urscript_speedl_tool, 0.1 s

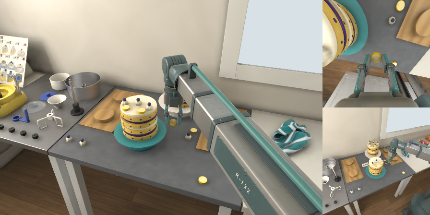R 42 573 768, 0 100 0, 100 0 -3, 30. Base. Camera 1523, -1 56 83, 100 1 0

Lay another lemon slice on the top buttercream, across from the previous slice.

speedl(in_tool([0.121, -0.111, -0.171, 0.00, 0.00, 0.00]), a=5)
rq_move(177)
set_base([0.000, 0.000, 0.00])
